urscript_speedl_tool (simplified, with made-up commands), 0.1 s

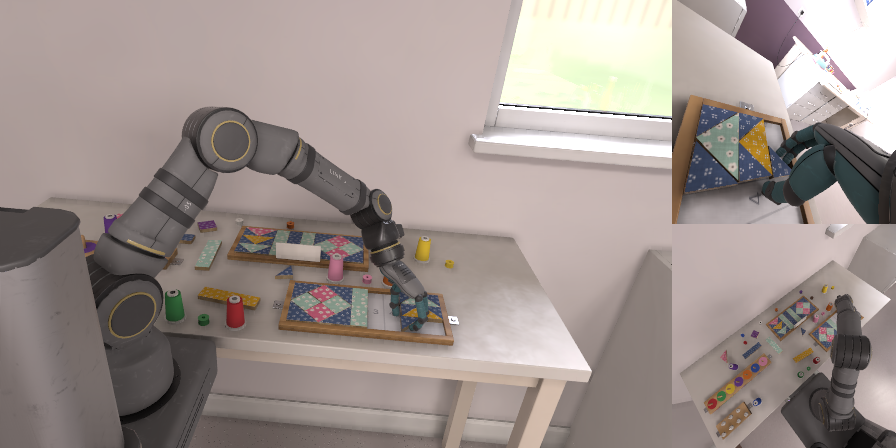R 169 547 695, 1 100 0, 66 0 -75, 33, tips 13 17 104, 20 62 105, 6 62 105. Base. Camera 567, 3 46 89, 100 -7 0

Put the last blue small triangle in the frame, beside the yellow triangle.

speedl(in_tool([0.005, -0.004, -0.001, 0.00, 0.00, 0.00]), a=5)
rq_move(151)
set_thumb([0.000, 0.000, 0.000])
set_index([0.000, 0.000, 0.000])
set_middle([0.000, 0.000, 0.000])
set_base([0.000, 0.000, 0.00])
